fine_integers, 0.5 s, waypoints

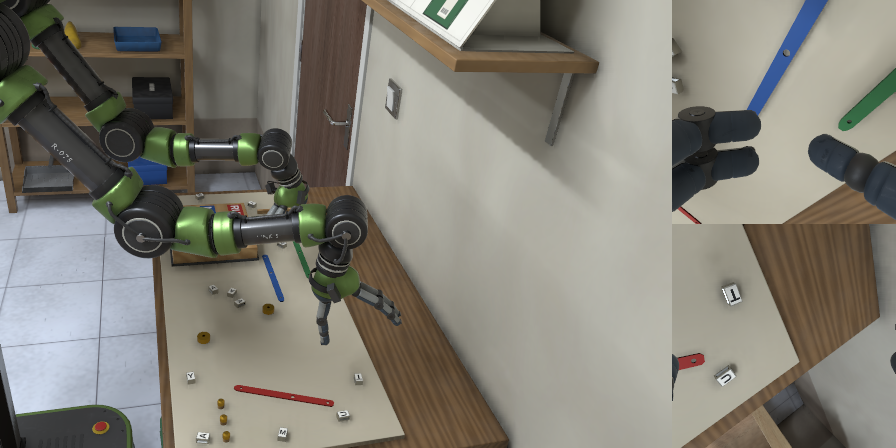R 696 -413 165, 47 -14 -87, 83 -26 49, 126, tips 0 -75 146, 12 74 147, -12 74 147. L 640 -8 111, -14 -27 -95, 88 41 -25, 26, tips 0 22 129, 12 -21 130, -12 -21 130. Base. Camera 315 -1307 957, 28 81 -51, 96 -27 10
69613,-41271,16537,21710,16007,4253,12610,0,-7485,14559,1152,7364,14674,-1151,7364,14674,63979,-808,11065,16255,26196,-4770,2554,0,2195,12934,1151,-2069,13045,-1151,-2068,13045,0,0,0

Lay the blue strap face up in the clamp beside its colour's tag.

69635,-41255,16530,21708,16006,4249,12610,0,-7483,14560,1152,7360,14675,-1152,7360,14675,60965,2925,12429,21935,22457,32,2597,0,2178,12889,1151,-2058,13053,-1152,-2058,13053,-1,-6,3
